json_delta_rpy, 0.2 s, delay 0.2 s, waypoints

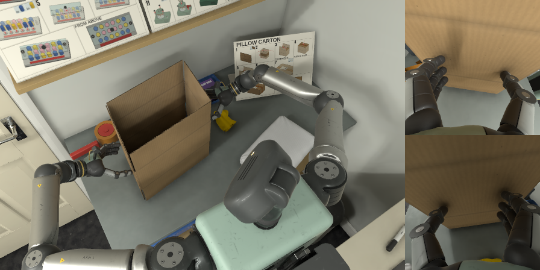R 640 -153 185, 10 89 -45, 99 -11 0, 98, tips 0 -58 144, 23 60 146, 0 58 147, -23 58 147. L 576 241 183, 6 -89 -46, -100 -7 0, 104, tips 0 64 144, 23 -58 147, 0 -58 147, -23 -58 147. Camera -99 259 1258, 49 -27 -83, -48 -88 1

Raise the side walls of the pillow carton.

{"right": {"position": {"x": -38.1, "y": 2.6, "z": 0.5}, "rotation": {"roll": -0.1, "pitch": 0.0, "yaw": 7.8}, "grip": 0.80, "thumb": {"thumb_x": 0.0, "thumb_y": -3.1, "thumb_z": 1.1}, "index": {"index_x": 0.0, "index_y": -3.1, "index_z": 0.0}, "middle": {"middle_x": 0.0, "middle_y": 0.3, "middle_z": -0.1}, "ring": {"ring_x": 0.0, "ring_y": -0.4, "ring_z": -0.1}}, "left": {"position": {"x": 10.7, "y": -1.9, "z": 0.4}, "rotation": {"roll": -0.2, "pitch": -0.4, "yaw": 8.7}, "grip": 0.72, "thumb": {"thumb_x": 0.0, "thumb_y": -13.0, "thumb_z": 2.0}, "index": {"index_x": 0.0, "index_y": 1.1, "index_z": 0.0}, "middle": {"middle_x": 0.0, "middle_y": -0.3, "middle_z": 0.0}, "ring": {"ring_x": 0.0, "ring_y": -1.0, "ring_z": 0.2}}}
